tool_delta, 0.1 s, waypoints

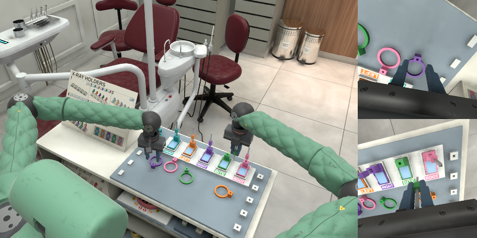R 251 911 873, 0 100 -1, 88 0 -47, 13. L -105 976 896, 0 100 0, -96 0 28, 38. Base. Camera 1055, 1 64 77, 100 -1 0

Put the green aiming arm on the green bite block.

R540459512500501502496 L500500500500500499500 B500500500
